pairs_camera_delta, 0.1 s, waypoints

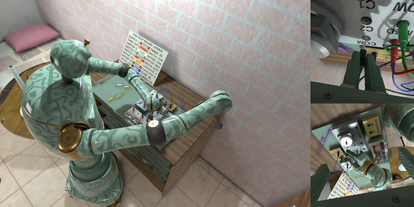R 191 68 962, -33 35 88, -73 49 -47, 110. L 77 47 1330, 48 23 85, -57 -65 50, 9. Base. Camera 1948, 7 -63 -77

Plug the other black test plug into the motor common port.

R: rotation rx=-0.1 ry=-0.2 rz=-0.4 | L: position x=-2 y=+4 z=+6 rotation rx=-0.2 ry=+0.0 rz=+0.1 grip=-9 | base forward=+0 left=+0 turn_left=+0.0
